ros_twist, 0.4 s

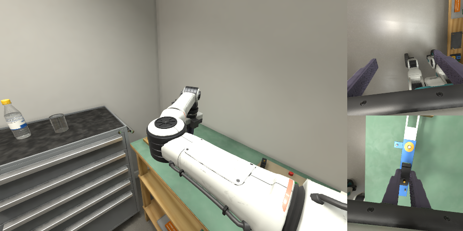R 538 -473 133, 4 1 -100, -1 -100 -1, 19. L 409 163 319, 0 0 -100, 0 -100 0, 128. Base. Head -40 25. Camera 141 -59 561, 70 -58 -42, -64 -77 0

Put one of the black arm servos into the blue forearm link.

right_twist: {linear: {x: 0.000, y: 0.000, z: -0.016}, angular: {x: 0.00, y: 0.00, z: 0.00}}
right_gripper: {position: 0.000}
left_twist: {linear: {x: 0.000, y: 0.000, z: 0.000}, angular: {x: 0.00, y: 0.00, z: 0.00}}
left_gripper: {position: 0.128}
cmd_vel: {linear: {x: 0.000, y: 0.000}, angular: {z: 0.000}}
head: {pan: 0.00, tilt: 0.00}
